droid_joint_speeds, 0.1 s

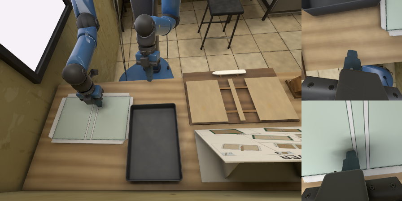R joints -24 35 67 0 -101 5, 589 7 12, 1 0 -100, 32 -95 0, 0. L joints -6 -9 134 -10 -104 2, 421 216 70, 37 13 -92, 2 -99 -13, 0. Torso joints 624. Base. Camera 803 396 620, -43 -22 -88, -31 95 -9

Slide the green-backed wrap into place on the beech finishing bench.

[-0.05, -0.14, 0.25, 0.00, -0.10, 0.05, 1.00, 0.00, 0.00, 0.00, 0.00, 0.00, 0.00, 1.00, 0.000, 0.000, 0.000, 0.00]
